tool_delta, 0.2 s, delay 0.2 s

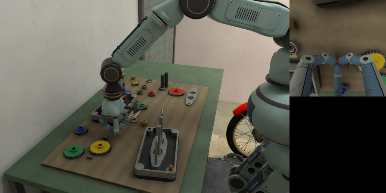R -117 563 813, 0 100 0, -74 0 -67, 6, tips 0 -12 132, 9 5 132, -10 6 132. Base. Camera 1353, 0 45 89, 100 1 0

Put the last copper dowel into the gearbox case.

R507494464500500500494t500505496i491495493m508496494 B500500500
